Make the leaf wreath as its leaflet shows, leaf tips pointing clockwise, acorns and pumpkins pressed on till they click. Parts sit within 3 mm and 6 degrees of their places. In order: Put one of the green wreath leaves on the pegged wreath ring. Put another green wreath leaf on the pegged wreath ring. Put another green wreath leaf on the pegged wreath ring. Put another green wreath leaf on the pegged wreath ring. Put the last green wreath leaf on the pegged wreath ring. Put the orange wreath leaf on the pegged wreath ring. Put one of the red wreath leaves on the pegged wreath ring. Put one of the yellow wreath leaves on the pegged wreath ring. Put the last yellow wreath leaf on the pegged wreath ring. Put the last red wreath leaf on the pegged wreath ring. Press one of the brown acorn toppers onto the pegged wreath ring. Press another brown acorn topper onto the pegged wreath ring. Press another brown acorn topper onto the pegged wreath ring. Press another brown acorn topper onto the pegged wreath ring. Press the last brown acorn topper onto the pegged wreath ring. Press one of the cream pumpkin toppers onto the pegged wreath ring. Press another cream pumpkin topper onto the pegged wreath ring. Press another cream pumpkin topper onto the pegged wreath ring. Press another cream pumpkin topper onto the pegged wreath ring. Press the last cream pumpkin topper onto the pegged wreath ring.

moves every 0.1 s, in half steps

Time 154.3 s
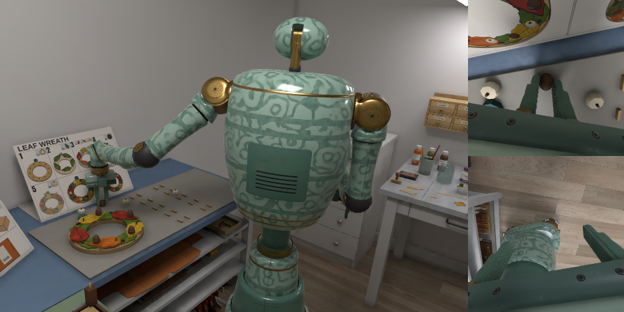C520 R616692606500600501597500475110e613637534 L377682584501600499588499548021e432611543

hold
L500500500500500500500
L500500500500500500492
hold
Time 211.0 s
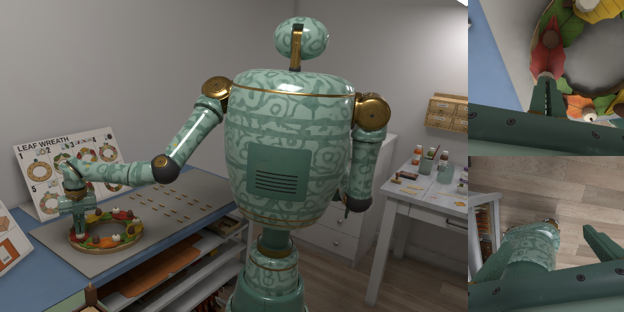C520 R616692606500600501597500475110e613637534 L383672514501600499588499548004e454608507

hold
L500500500500500500500
hold
hold
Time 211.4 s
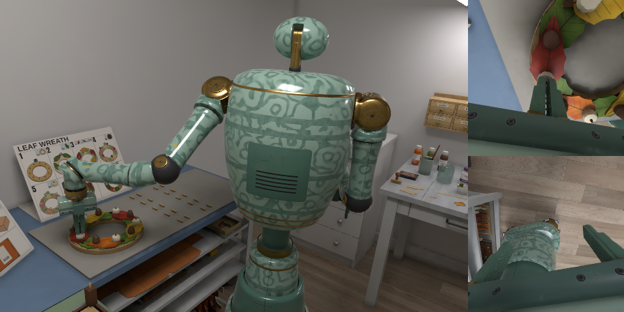C520 R616692606500600501597500475110e613637534 L383672514501600499587500549004e454608507

L500510500
L500518500
L500522500
hold
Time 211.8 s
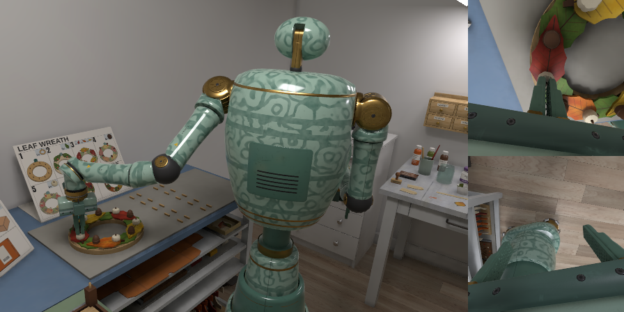C520 R617692606500600501597500475110e613637534 L383673513500600499587500548004e454608507

L500508500
L500496500
L500492500
hold
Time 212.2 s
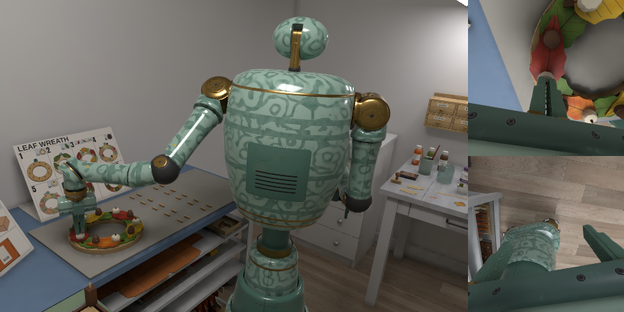C520 R616692606500600501597500475110e613637534 L383672514501600499587499549004e454608507

hold
hold
hold
L500500500
L500502500
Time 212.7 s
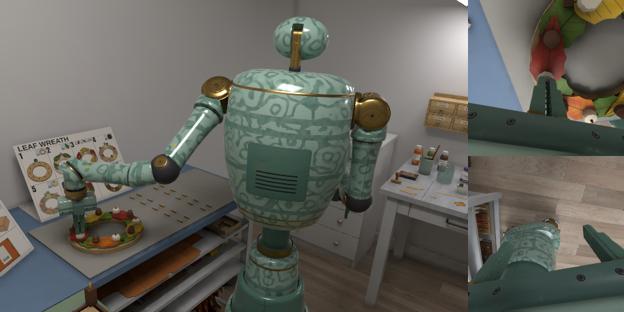C520 R616692606500600501597500475110e613637534 L383672513501600499587500549004e454608507

L500502500
L500500500500500500512
hold
hold
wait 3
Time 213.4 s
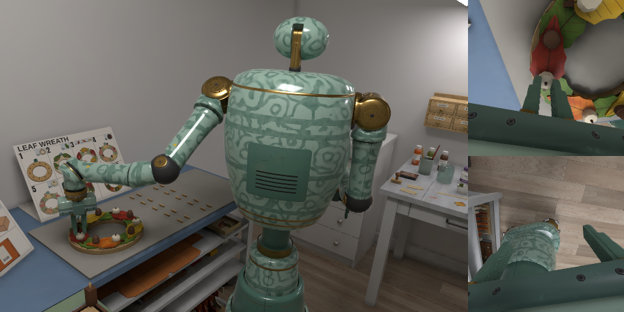C520 R616692606500600501597500475110e613637534 L383673513501600499587500549016e454608507

L502478500
L501452502e503488486
L506424508e505478477
L514410520
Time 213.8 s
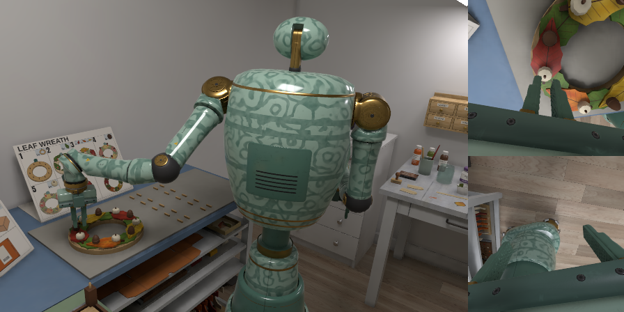C520 R616692606500600501597500475110e613637534 L384664514500600499587500549016e455606504

L525414541
L535428562500500498540e508488485
L545454578500500498540e511504496
L551476590502500499540e509504498
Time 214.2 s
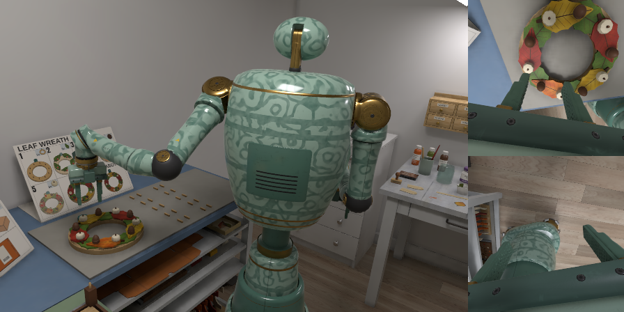C520 R616692606500600501597500475110e613637534 L390649526500600499587501549056e457602500

L554492595502500499540e502500499
L554498595500500498537e495500503
L555500597e488502507
L555500597502500499500e483502512
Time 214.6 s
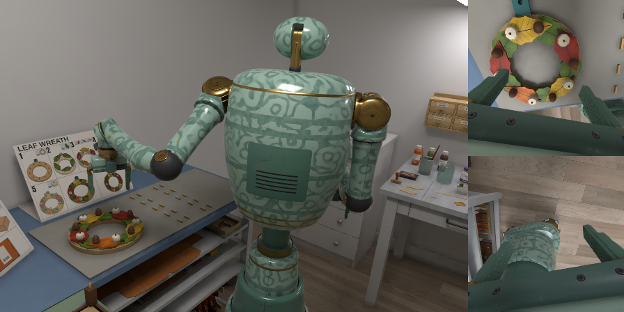C520 R616692606500600501597500475110e613637534 L401648545500600499587501549110e456602500

L555500597e476500517
L555500597e468500523
L555500597e460500530
L555500597e454500537
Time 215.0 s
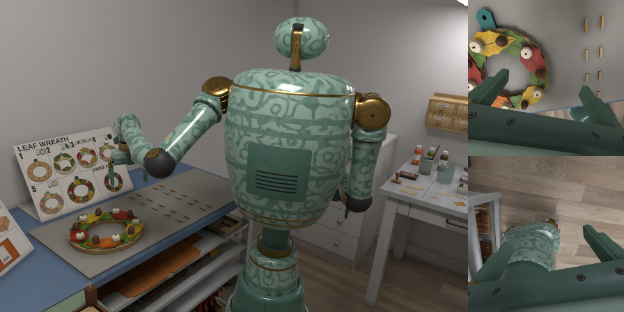C520 R616692606500600501597500475110e613637534 L412648565500600499587501549110e450602505

L554500595e451500542
L551500590e452500548
L541500571e461500544
L527500550
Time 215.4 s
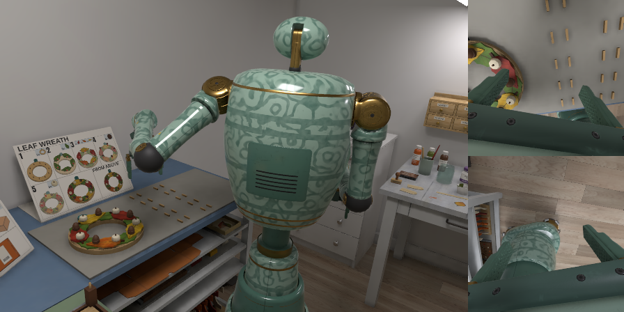C520 R616692606500600501597500475110e613637534 L422648583500600499587501549110e440602514

L514500526
hold
L502498500
hold
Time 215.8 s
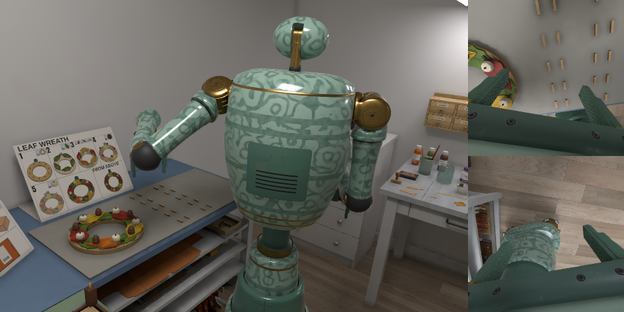C520 R616692606500600501597500475110e613637534 L424648586500600500587500549110e438602516

hold
hold
hold
hold
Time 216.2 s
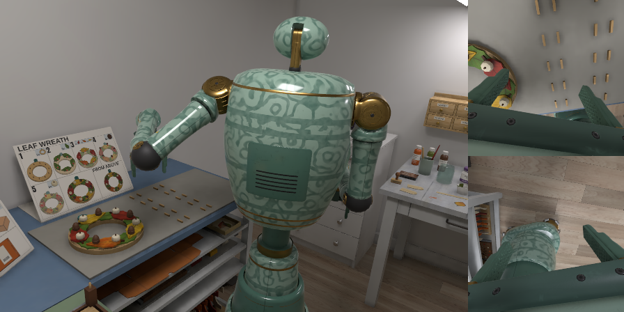C520 R616692606500600501597500475110e613637534 L424648586500600500587500549110e438602516

hold
